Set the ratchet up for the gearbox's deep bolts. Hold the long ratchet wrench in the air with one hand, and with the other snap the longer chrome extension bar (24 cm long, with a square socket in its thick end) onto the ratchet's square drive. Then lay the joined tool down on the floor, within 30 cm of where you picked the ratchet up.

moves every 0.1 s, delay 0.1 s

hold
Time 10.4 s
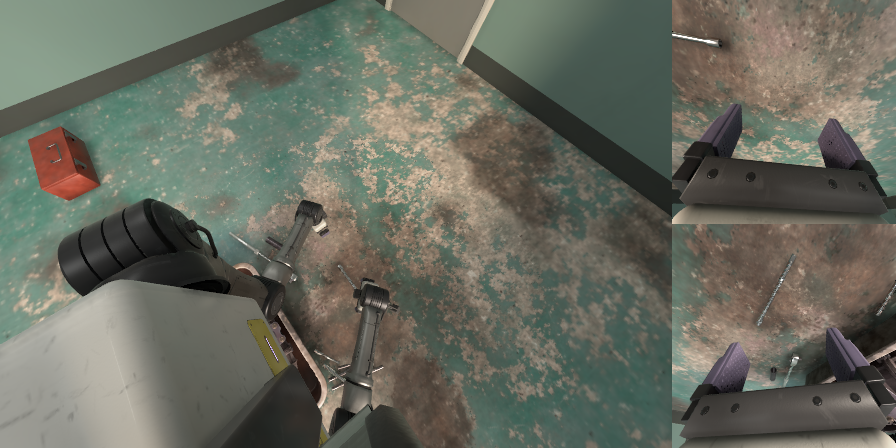C568 R523723264492599511477508403094e506658183 L479726337510599510443498582094e448658259

R500501500 L500501500
R500504500e500504500 L500504500e500504500
R500505500e500506500 L500505500e500506500
hold
L500500500
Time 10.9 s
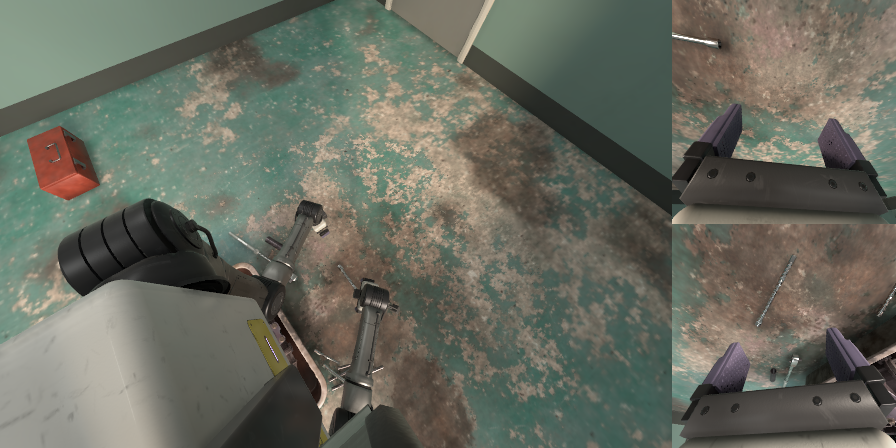C568 R523723264492599511477508403094e506658183 L479726337510599510443498582094e448658259

hold
hold
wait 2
R501500496500499499461 L500500499499506500461
R502500490499497499500 L499500498499512501500
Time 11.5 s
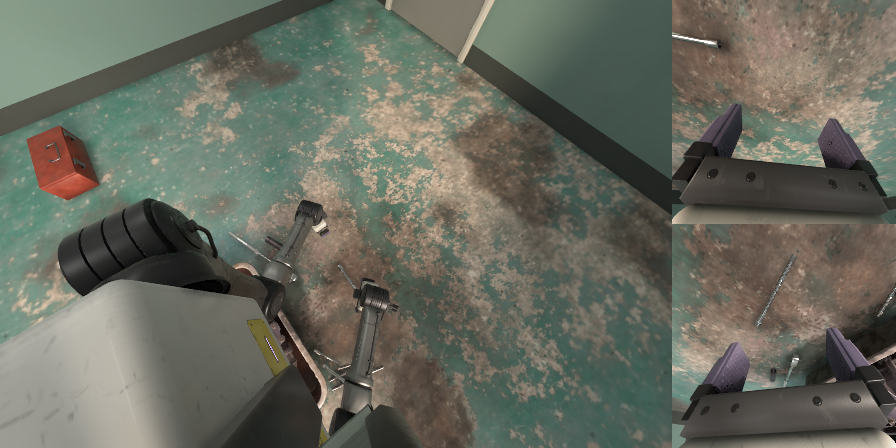C568 R523723264492599511477508403094e506658183 L479726337510599510443498582094e448658259

R503501484499495498500 L498500496498519502500
R504502480499494497500 L498499495498525503500
R505502477499493497500 L498498495498530503500
R505503475499492497500 L498498494497532503500
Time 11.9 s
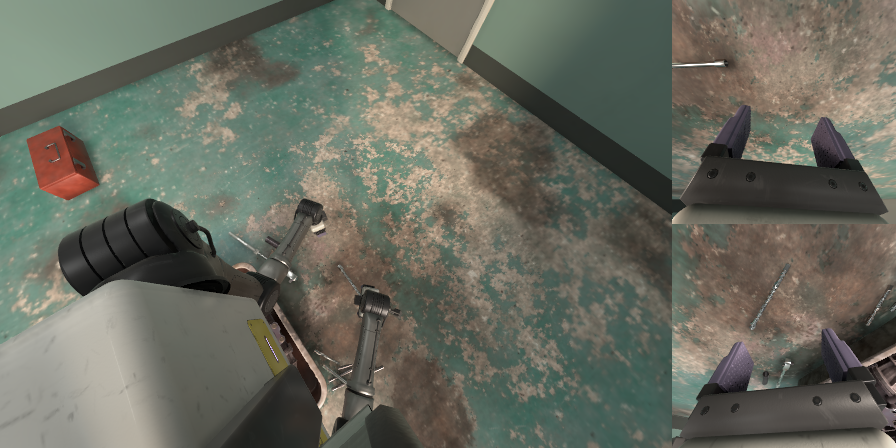C568 R525724258495599509483508402080e507659177 L479726336509600505467498594071e443659262

R506504474499492497500 L497497494497533504500e477500515
R506504474499493497500 L497496495498533504500e477499515
R506505474499493497500 L497495495499533504500e479498514
R506506474500493497500 L497495495500534504500e480498513
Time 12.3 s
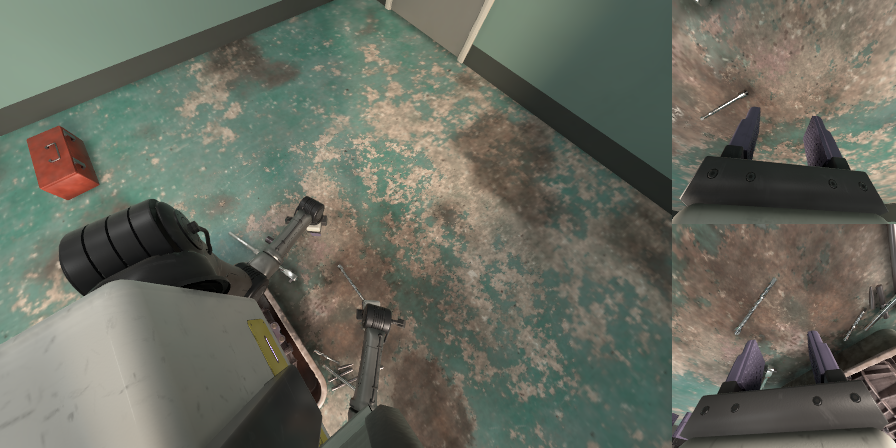C568 R527725247498600507495507400055e509659167 L478724334503600498516501599055e434659267

R506506474500493497500 L497494495500534505500e479498513
R506506474499493497500 L497494495501533505500e479497514
R506505475499493497500 L498493495501533504500
R506506475500494497500 L498493496501533503500
